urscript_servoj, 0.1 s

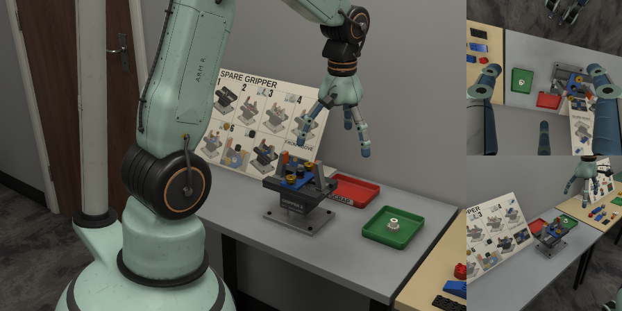R joints -5 6 110 -1 56 -85, 408 32 1065, 0 0 -100, 0 100 0, 142, tips 0 -82 147, 71 41 147, -71 41 147. Torso joints 280. Base. Camera -365 -744 1562, 48 75 -44, 83 -55 -3
servoj([-0.0794, 0.1115, 1.9273, -0.0128, 0.9709, -1.4849])
rq_move(0)
set_thumb([0.000, -0.082, 0.147])
set_index([0.071, 0.041, 0.147])
set_middle([-0.071, 0.041, 0.147])
set_torso([0.280])
set_base([0.000, 0.000, 0.0000])

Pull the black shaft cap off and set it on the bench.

servoj([-0.0768, 0.1123, 1.9263, -0.0113, 0.9712, -1.4883])
set_base([0.001, 0.017, 0.0000])
